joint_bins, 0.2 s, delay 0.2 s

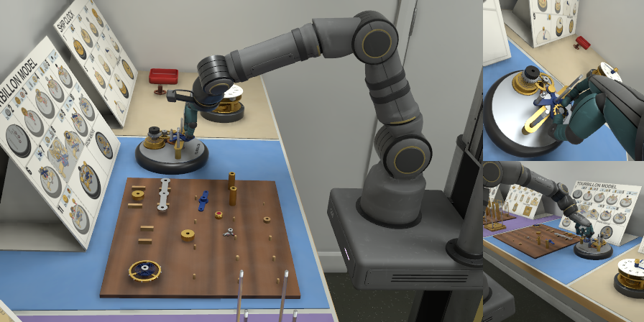R joints 2 17 1 96 -42 60 107, 525 -112 922, 18 2 -98, 8 -100 0, 9, tips 14 23 91, 15 52 92, 6 37 57. Torso joints 435. Base. Camera 509 1034 1477, -9 -88 -47, -100 6 6

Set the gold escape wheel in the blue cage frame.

127 128 128 129 128 128 129 19 128 128 128 128 128 128 128 128 128 128 128 128 128
